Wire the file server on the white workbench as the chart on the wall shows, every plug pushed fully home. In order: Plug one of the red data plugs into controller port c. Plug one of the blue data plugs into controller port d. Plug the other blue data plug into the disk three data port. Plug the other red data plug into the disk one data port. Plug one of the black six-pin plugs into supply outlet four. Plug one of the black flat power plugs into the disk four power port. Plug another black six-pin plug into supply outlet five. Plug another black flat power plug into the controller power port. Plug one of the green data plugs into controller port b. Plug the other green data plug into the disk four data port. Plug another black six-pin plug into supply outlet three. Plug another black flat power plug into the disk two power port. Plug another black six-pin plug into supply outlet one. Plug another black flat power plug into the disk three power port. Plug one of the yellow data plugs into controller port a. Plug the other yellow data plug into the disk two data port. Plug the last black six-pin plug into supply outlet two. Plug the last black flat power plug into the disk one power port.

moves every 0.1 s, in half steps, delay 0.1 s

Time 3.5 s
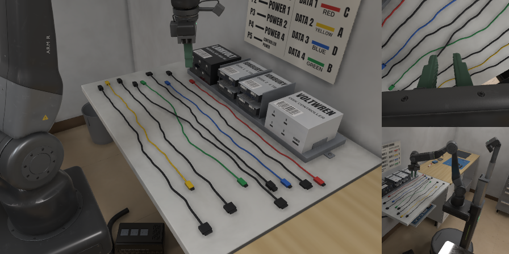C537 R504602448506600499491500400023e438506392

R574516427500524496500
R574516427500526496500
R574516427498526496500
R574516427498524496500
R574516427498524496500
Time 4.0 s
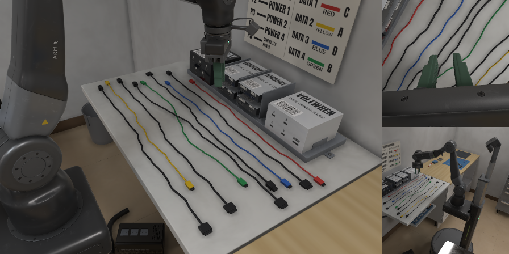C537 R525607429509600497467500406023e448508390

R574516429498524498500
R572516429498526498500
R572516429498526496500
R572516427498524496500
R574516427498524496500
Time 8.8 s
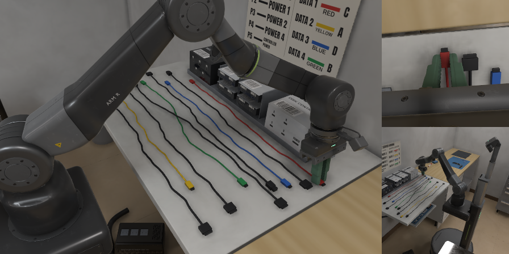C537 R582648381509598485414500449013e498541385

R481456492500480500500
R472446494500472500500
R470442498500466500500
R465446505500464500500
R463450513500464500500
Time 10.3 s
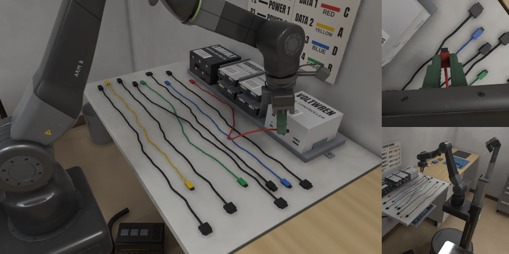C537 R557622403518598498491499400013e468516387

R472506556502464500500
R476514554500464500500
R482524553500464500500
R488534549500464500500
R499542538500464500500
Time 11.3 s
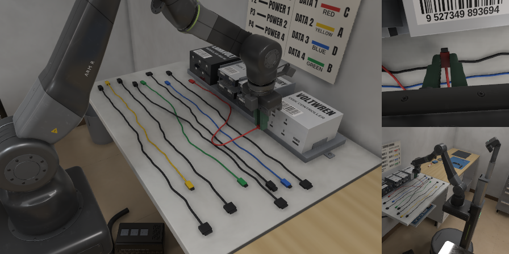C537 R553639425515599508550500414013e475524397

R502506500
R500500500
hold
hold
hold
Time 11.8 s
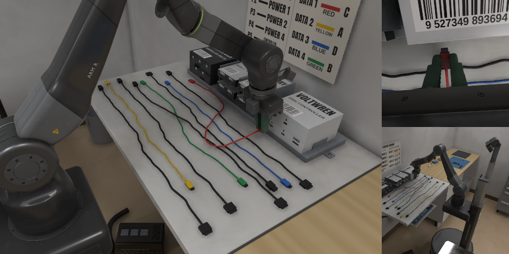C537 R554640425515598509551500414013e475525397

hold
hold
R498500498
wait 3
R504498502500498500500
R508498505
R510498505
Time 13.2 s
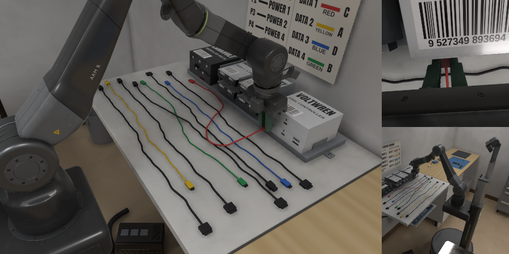C537 R557640427515598509551500414013e478527399

R510498507
R512498507
R515498509
R519498512
R515498509
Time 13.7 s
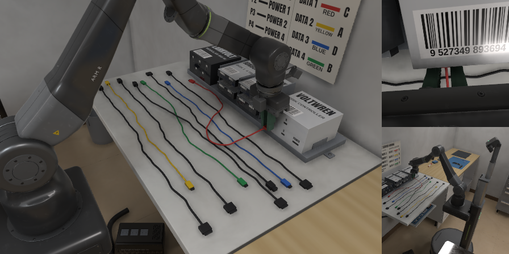C537 R559640428513599508551500414013e480529400

hold
R506498502
R500498500
R498498498
R496498498
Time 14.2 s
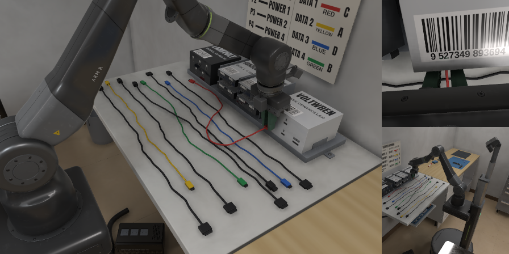C537 R559640428514599509551500414013e479528399

hold
hold
hold
R496498498500500500510
R496498498500500500509
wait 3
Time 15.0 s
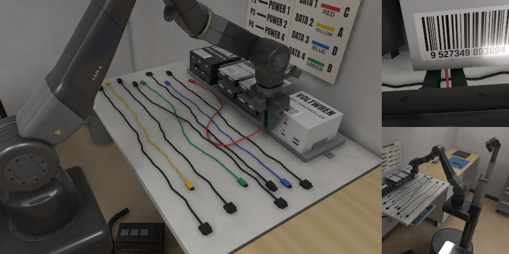C537 R559640428515598509551500414013e479528399

hold
hold
hold
hold
R498492498
R494484498500502500500
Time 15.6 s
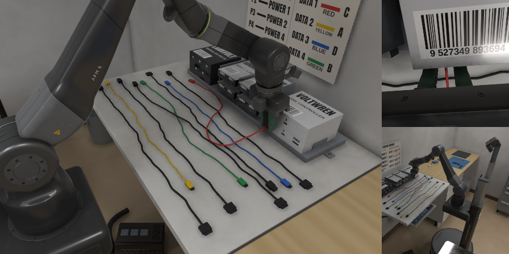C537 R559640428515598509551500414022e478527399

R492470495500510500500
R488458493500518500500
R487452487500528500500
R487448483500534500500
R490452475500536500500
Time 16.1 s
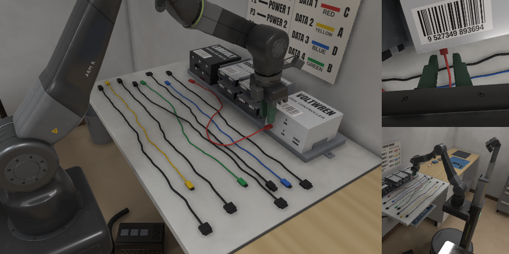C537 R556629425516598506533500406022e472522396

R492456469500536500500
R497464460500536500500
R500474452500536500500
R502486446498534500500
R504496446498534500500
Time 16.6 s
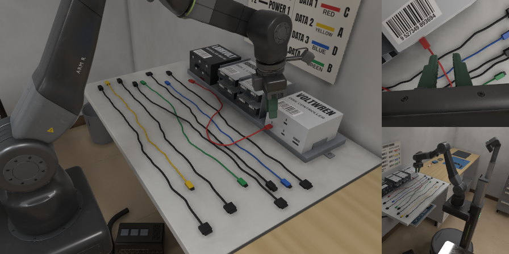C537 R556620414518598500499500400022e468517390

R508504446500536500500
R510508447500536500500
R508514446500536500500
R506516448500536500500
R506520450500536500500
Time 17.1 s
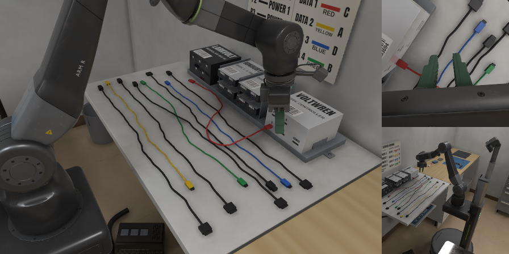C537 R558623399516599494465500406022e471518386

R508522450500536500500
R506526452500536500500
R503530456498536500500
R503534460498536500500
R503536462500536498500
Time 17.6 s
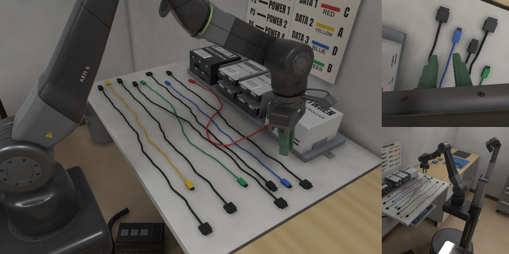C537 R561632387513599488435499424022e478521384

R501538466500534498500
R498536474500534500500
R499524482500530500500
R499514490500522500500
R498506496
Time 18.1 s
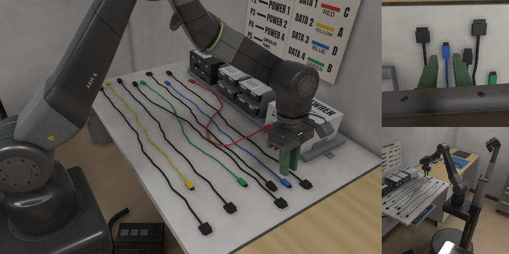C537 R561640380509599486416500446022e483525383

hold
R498498500
hold
R498500500
R498510500
R496520500500502500500
R498530500
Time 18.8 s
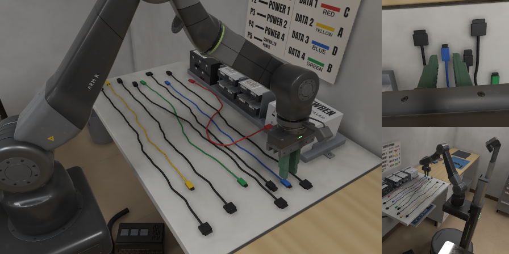C537 R561643380509599485415500447022e484527383

R498534500
R498526500
R498514500
R498506500
hold
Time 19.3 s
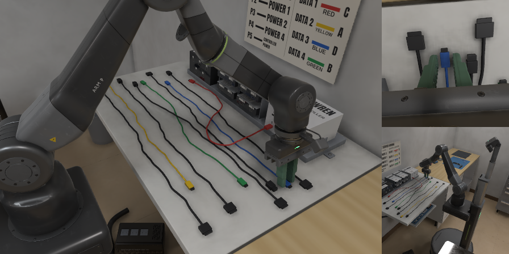C537 R561649380509599485415500447022e487530384

hold
R498498502500500498478
hold
hold
hold
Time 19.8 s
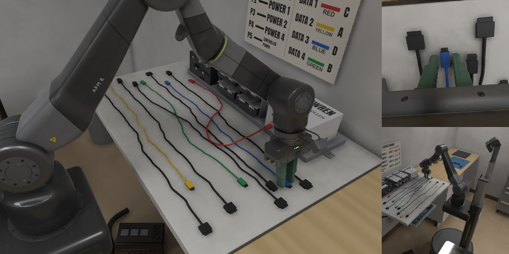C537 R561649380510598485415500447018e487529384

hold
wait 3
R498494502
R496488504
R495478508500490500500
R495472514500480500500
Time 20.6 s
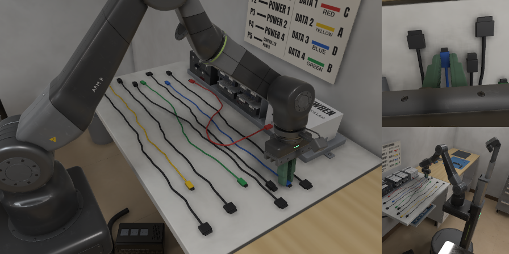C537 R561647381510598486416500446013e486528384

R495468516500472500500
R495464518500468500500
R495462518500466500500
R495464518500464500500
R494466520500464500500
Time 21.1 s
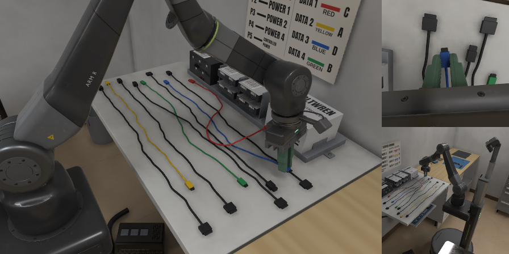C537 R560638385514598489435500424013e479523384

R494466522500464500500
R496466524500464500500
R498470526500464500500
R498474530500464500500
R498478532500464500500
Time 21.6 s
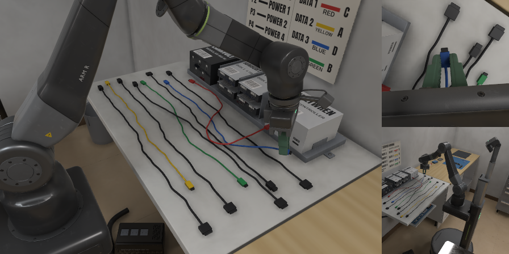C537 R559630392517598494464500407013e474519384

R499484536500464500500
R501492538500464500500
R501502536500464500500
R501508536502464500500
R503514536502464500500
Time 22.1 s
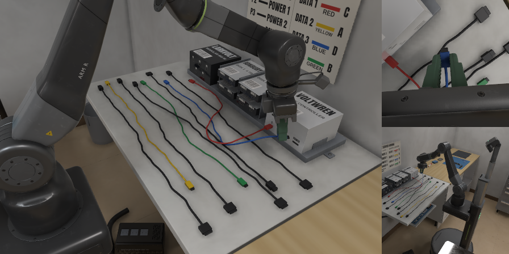C537 R560628402517598500499500400013e474520387

R504520532500464500500
R504522530500464500500
R504524528500464500500
R504526526502466500500
R502526526502466498500
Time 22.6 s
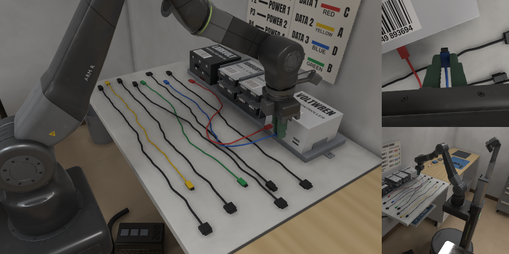C537 R561634411516599506533500406013e478524391

R502522522500470498500
R503518518500478500500
R501512510
R500508506500498500500
hold
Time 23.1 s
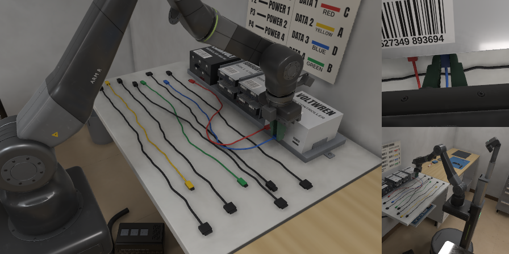C537 R563640416515598509551501414013e481527393

hold
hold
R502498502
R504498504
R506498504500498500500
R508498505
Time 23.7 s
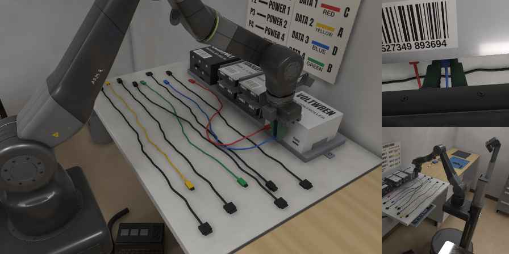C537 R563640417515598509551500414013e482528394

R510498505
R512498507
R517498509
R519498512
hold
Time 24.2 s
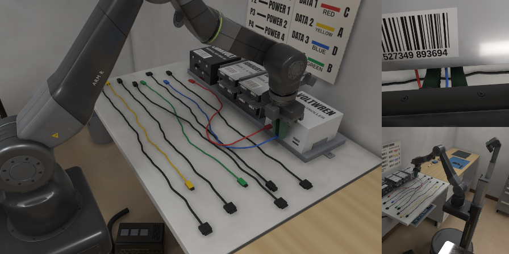C537 R565640418513599509552501414013e484530395

hold
R506498504
R500498500
R498498500
R496498498
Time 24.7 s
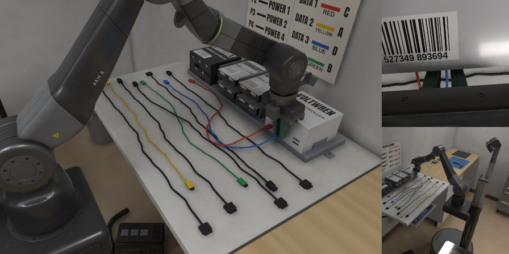C537 R565640418514599509552500414013e483529395

hold
hold
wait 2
R496498498
R494498498
hold
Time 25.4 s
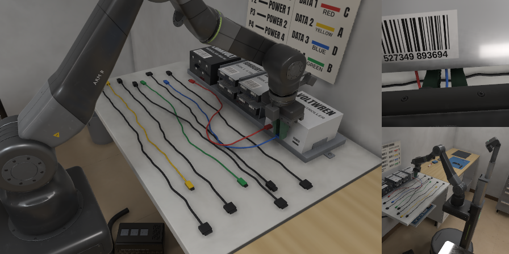C537 R565640418515598510552501414013e482529394

hold
R494498498498500502510
R494498498498500502509
hold
R494498498500500500500
hold
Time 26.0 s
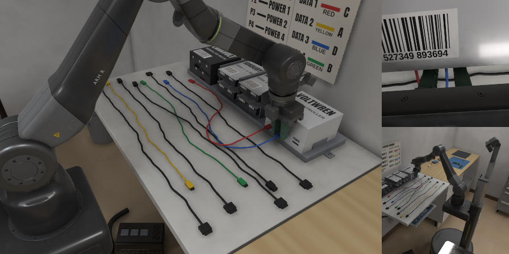C537 R564640417515598509551500414023e482528394

hold
R498492500500496500500
R494480498500488500500
R488460495500482500500
R480436494500476500500
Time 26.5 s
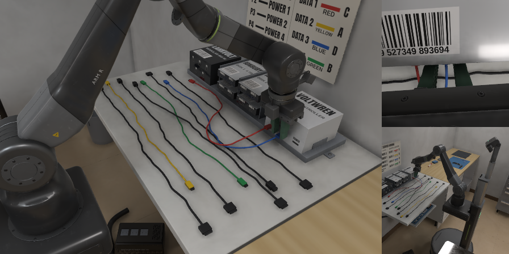C537 R564637417514598510557500418022e480526393

R465422505500472500500
R450422524500470500500
R440440546500470500500
R435464563500470500500
R432486575500470502500
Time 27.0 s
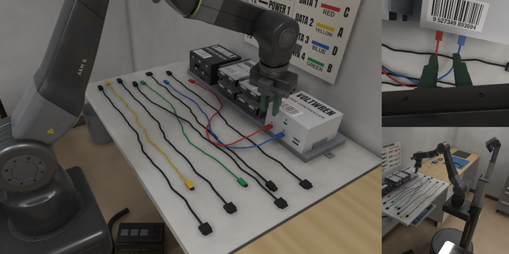C537 R552619424512598514577500436022e466517392

R432498579500472502500
R434504579500472500500
R434506579500470500500
R434506579502470500500
R434504579502472500500
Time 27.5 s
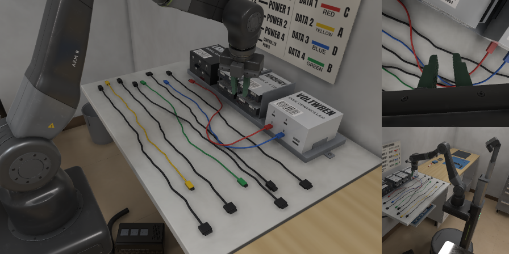C537 R534620446507599516592500460022e458515399

R434504577500472500500
R434506579500470500500
R436506579502470500500
R436506577502472502500
R436504577500472502500
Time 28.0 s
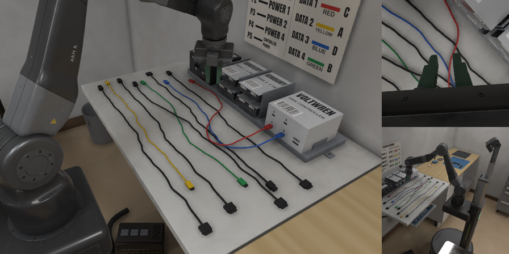C537 R516622468503598517599500486022e452517408

R434504579500470500500
R434504579502470500500
R436506577502472500500
R436508577500472500500
R436512577500470500500
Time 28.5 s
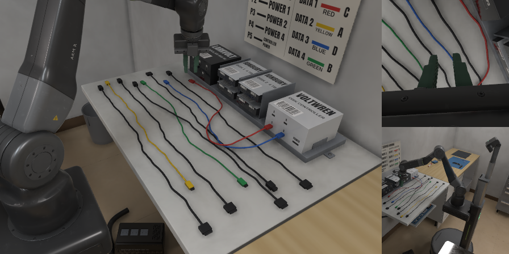C537 R498623490498599517599500514022e446521420

R438520575502470500500
R438534569502472500500
R445546560502472500500
R454554551502470500500
R467550536500474502500
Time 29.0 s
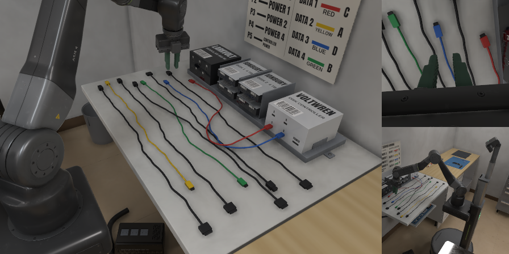C537 R482633510493599516591500541022e442531433

R480536521500480500500
R491518507502486500500
R496506500
hold
hold
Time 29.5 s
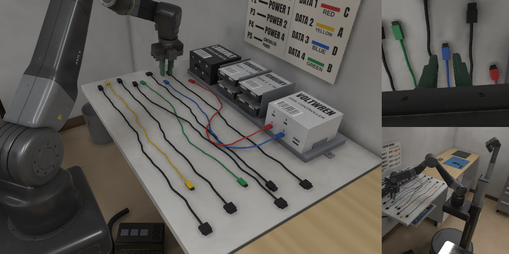C537 R478640515490598515585500553022e442535437

hold
hold
R500498496
R502498496
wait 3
R498508498
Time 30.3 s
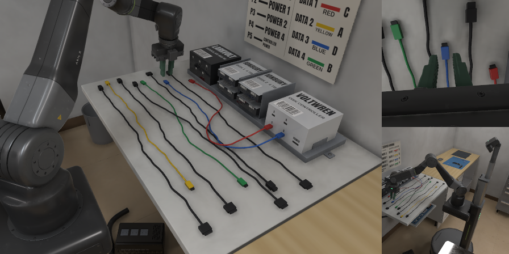C537 R478640514490598515585500553022e442535437

R498520498
R498532498
R500534496
R500526496
R500514498
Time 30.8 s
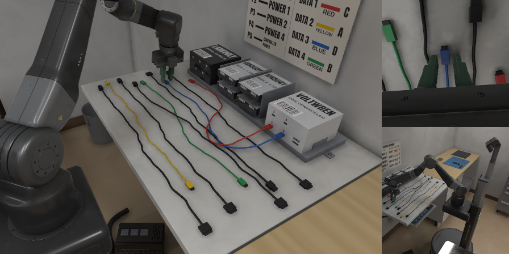C537 R478648514490598515585500553022e443538440

hold
R498500498
R498498498500498500478
hold
hold
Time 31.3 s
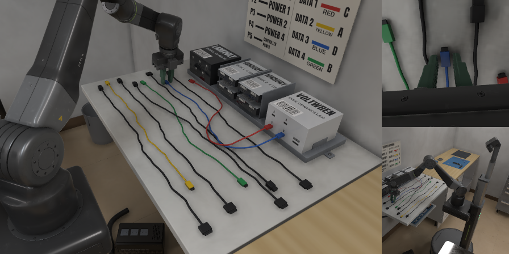C537 R478649514490598514584500554014e444538440

hold
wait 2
R500490494
R503480492500502500500
R507462488500510500500
R509448483500520500500
